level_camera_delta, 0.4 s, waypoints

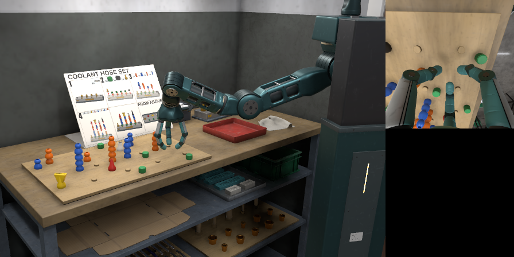R -71 493 1342, 0 100 0, 20 0 -98, 37, tips 0 -27 153, 23 13 153, -23 13 153. Base. Camera 548, 1 31 95, 100 -2 0

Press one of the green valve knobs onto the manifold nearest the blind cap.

R497486499500500500501t500501500i501500501m500500500 B500500500
